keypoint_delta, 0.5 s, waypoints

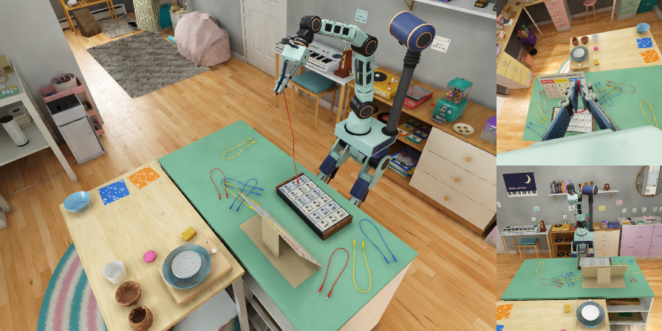R 88 687 1189, -48 71 -52, -73 0 68, 8. Base. Camera 1342, -4 68 73, 100 6 0

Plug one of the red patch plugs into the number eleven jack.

R500500500495500505506500495 B507455506
